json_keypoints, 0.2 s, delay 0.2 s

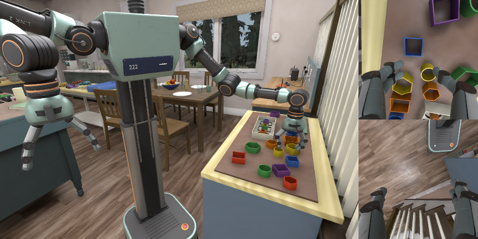R 363 -368 309, 0 0 -100, 0 100 0, 126, tips 0 -75 146, 12 74 147, -12 74 147. L 513 492 83, -1 0 -100, -78 -62 1, 58, tips 0 38 145, 12 -37 147, -12 -37 147. Base. Camera 849 -337 534, -78 51 -36, 56 83 -5
{"right": {"points": [363.6, -368.2, 428.9, 363.4, -441.2, 308.9, 363.3, -295.1, 308.9], "thumb": [0.0, -74.9, 145.6], "index": [11.5, 73.7, 146.7], "middle": [-11.5, 73.7, 146.7]}, "left": {"points": [513.6, 491.7, 203.2, 482.1, 467.1, 83.5, 543.5, 516.0, 83.0], "thumb": [0.0, 38.4, 145.3], "index": [11.5, -37.5, 147.0], "middle": [-11.5, -36.9, 146.7]}, "base": [0.0, 0.0, 0.000]}

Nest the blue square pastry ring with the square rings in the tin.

{"right": {"points": [363.8, -368.6, 428.8, 363.6, -441.4, 308.6, 363.6, -295.3, 308.9], "index": [11.5, 73.6, 146.8], "middle": [-11.5, 73.6, 146.8]}, "left": {"points": [549.5, 466.7, 189.8, 518.6, 442.6, 69.8, 579.6, 492.0, 69.9], "thumb": [0.0, 38.2, 145.3], "index": [11.5, -37.8, 147.0], "middle": [-11.5, -37.3, 146.7]}, "base": [0.0, 0.0, 0.001]}
